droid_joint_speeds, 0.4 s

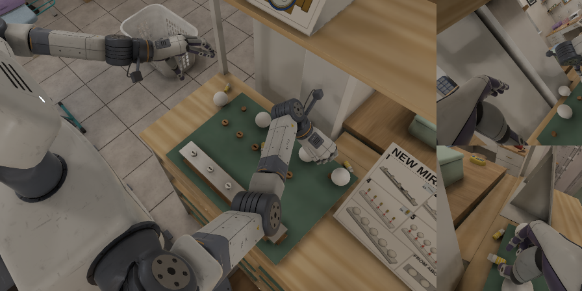R joints 44 -6 -36 46 -20 -93 128, 666 -131 61, 32 -1 -95, -3 -100 0, 13, tips 16 27 125, 15 67 125, 7 43 74, -9 40 66, -22 39 60. L joints 60 86 -78 130 18 -20 64, 505 258 304, 45 -23 -86, -77 38 -51, 96, tips 15 12 123, 21 -106 124, 4 -106 125, -13 -107 122, -28 -104 102. Torso joints 872. Base. Camera 135 -373 1022, 27 45 -85, 74 -67 -12

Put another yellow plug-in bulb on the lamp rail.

[0.17, -0.06, -0.21, -0.51, 0.22, 0.29, 0.17, 0.86, 0.000, 0.000, 0.000, 0.000, 0.000, 0.000, 0.000, 0.000, 0.000, 0.000, 0.000, 0.000, 0.000, 0.000, 0.000, -0.01, 0.00, 0.00, 0.00, -0.02, 0.00, 0.02, 0.00, 0.000, 0.000, 0.000, 0.000, 0.000, 0.000, 0.000, 0.000, 0.000, 0.000, 0.000, 0.000, 0.000, 0.000, 0.000, 0.002, 0.000, 0.000, 0.000]
